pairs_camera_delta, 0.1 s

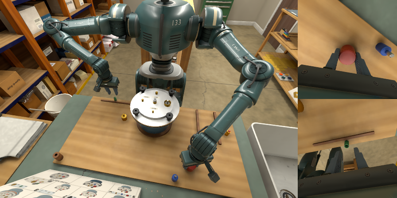R -218 -39 841, 7 57 82, -99 -9 14, 36. L 182 288 603, 2 67 74, -98 14 -10, 40. Base. Camera 676, -1 -68 -74

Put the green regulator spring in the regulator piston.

R: position x=+0 y=+5 z=+6 rotation rx=-0.8 ry=+0.0 rz=+0.9 | L: position x=+0 y=+0 z=+0 rotation rx=-0.1 ry=+0.0 rz=+0.0 grip=-5 | base forward=+0 left=+0 turn_left=+0.0
